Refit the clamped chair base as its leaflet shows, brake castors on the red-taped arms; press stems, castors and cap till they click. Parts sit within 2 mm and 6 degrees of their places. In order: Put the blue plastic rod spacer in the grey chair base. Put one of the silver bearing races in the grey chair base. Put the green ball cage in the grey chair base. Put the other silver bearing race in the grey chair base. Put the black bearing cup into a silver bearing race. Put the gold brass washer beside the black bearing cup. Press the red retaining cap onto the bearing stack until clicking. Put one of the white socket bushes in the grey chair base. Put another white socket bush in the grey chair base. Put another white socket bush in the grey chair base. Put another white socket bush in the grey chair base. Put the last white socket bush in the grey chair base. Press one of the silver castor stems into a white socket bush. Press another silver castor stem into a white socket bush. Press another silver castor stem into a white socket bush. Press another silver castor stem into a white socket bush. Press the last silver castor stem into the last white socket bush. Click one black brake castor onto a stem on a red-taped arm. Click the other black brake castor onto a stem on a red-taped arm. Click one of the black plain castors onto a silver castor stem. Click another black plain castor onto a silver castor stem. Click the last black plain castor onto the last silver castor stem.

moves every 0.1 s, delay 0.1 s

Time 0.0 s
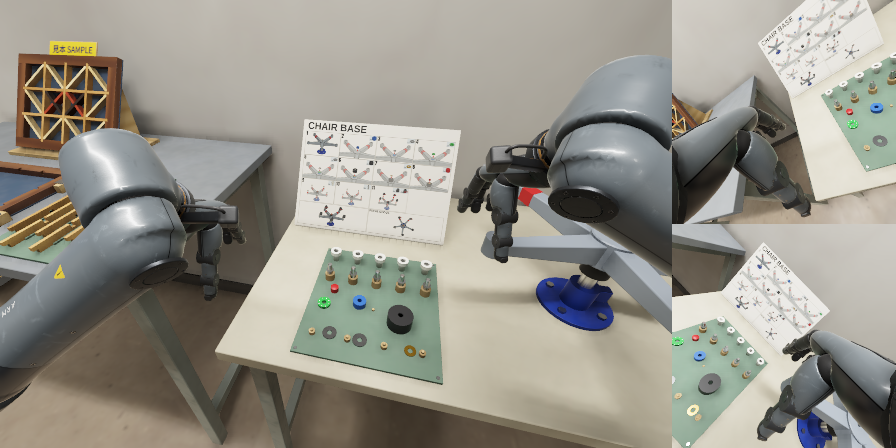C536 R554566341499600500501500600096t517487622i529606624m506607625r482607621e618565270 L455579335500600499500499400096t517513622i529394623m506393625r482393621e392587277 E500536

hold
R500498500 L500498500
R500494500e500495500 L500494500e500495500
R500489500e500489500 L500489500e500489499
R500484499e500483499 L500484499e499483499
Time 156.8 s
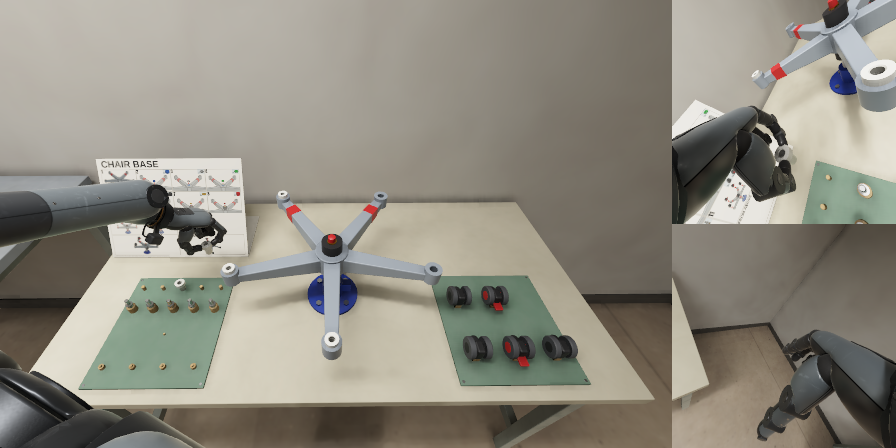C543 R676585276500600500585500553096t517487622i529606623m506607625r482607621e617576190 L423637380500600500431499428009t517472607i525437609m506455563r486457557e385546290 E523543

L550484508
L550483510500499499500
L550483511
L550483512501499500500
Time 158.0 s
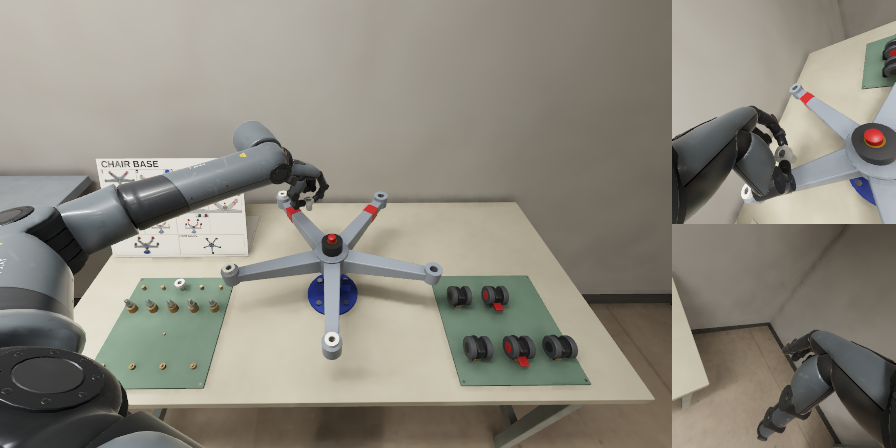C543 R676585276500600500585500553096t517487622i529606623m506607625r482607621e617576190 L486615399500600499433499426009t517472607i525437609m506455563r486457557e411569317 E523543

L546485522
L545486523501499500500
L545489524
L546494524
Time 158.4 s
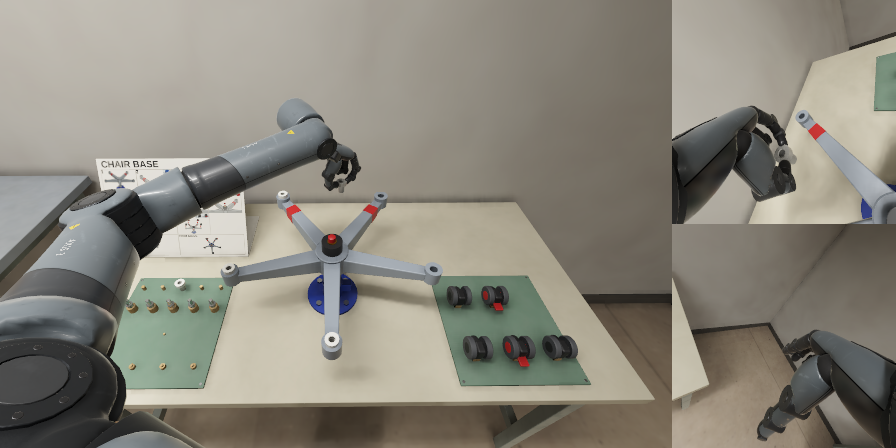C543 R676585276500600500585500553096t517487622i529606623m506607625r482607621e617576190 L506609409500600499433499426009t517472607i525437609m506455563r486457557e432569327 E523543

L545499523501499500500
L540508520
L531516517
L520523512
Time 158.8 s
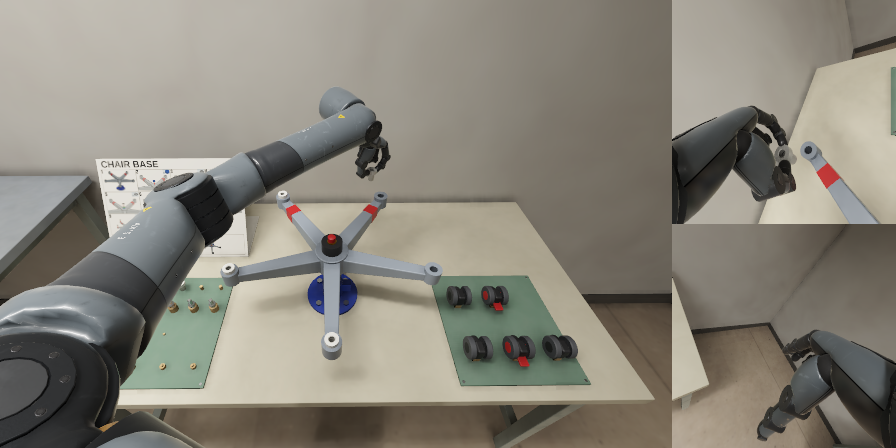C543 R676585276500600500585500553096t517487622i529606623m506607625r482607621e617576190 L525611418499600499434499425009t517472607i525437609m506455563r486457557e456567330 E523543

L510526507
L503523503
L499516501
L499508500
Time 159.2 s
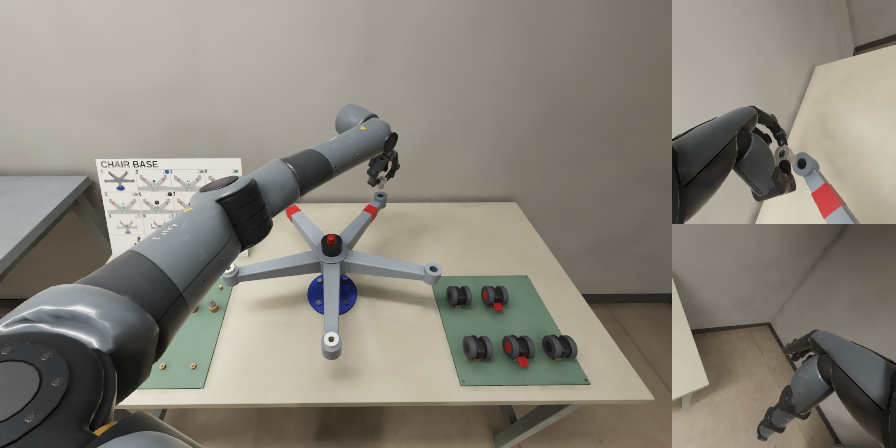C543 R676585276500600500585500553096t517487622i529606623m506607625r482607621e617576190 L529620420500600499434499425009t517472607i525437609m506455563r486457557e463569329 E523543

hold
hold
hold
hold
L500504499502500499500
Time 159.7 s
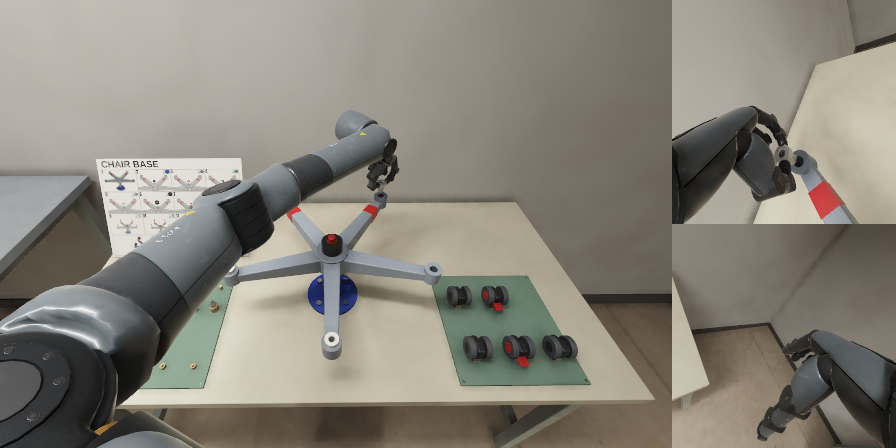C543 R676585276500600500585500553096t517487622i529606623m506607625r482607621e617576190 L529622421500600500434500425009t517472607i525437609m506455563r486457557e463569329 E523543

L501507498503500498500
L501508498
L501507499500500499500
L500510499
